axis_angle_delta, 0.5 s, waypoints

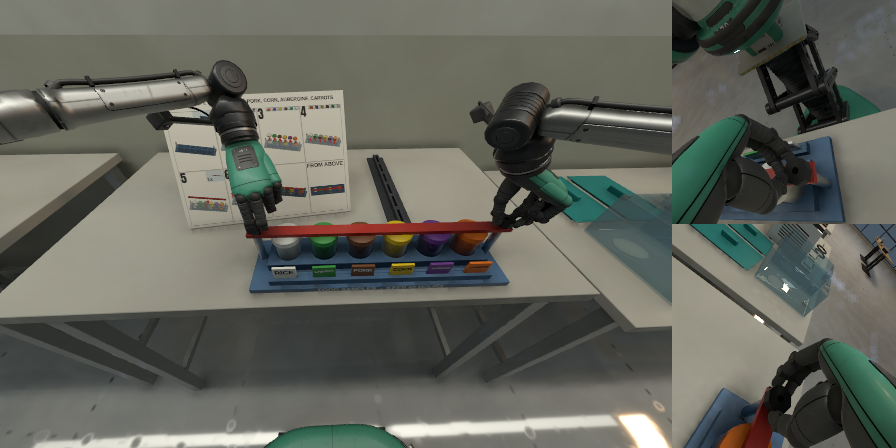R 466 -353 116, 0 0 -100, 0 -100 0, 21, tips 13 28 124, 25 64 125, 6 64 125, -10 43 56, -22 42 51. L 473 129 121, 1 0 -100, 93 37 1, 1, tips 7 -46 119, 24 -67 127, 6 -58 124, -10 -42 56, -22 -42 51. Base. Head -2 34. Camera 161 -6 411, 72 -3 -70, -4 -100 0

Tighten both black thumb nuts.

right position: 0.0 0.1 0.1; rotation: 0.02 0.02 -1.00 14.9; gripper: 0.7; thumb: 1.1 3.1 -1.3; index: -0.3 -1.6 -0.6; middle: -0.1 -1.1 -0.4; ring: 0.0 0.0 0.0; little: 0.1 -0.1 0.1
left position: -0.3 0.9 -0.1; rotation: 0.75 0.66 -0.06 1.2; gripper: 5.5; thumb: 1.0 3.9 0.5; index: 0.0 -1.2 -0.2; middle: 0.0 -2.0 0.1; ring: 0.0 0.2 0.8; little: 0.1 0.2 0.7
base: 0.0 0.0 0.0
head: 0.2 -0.1
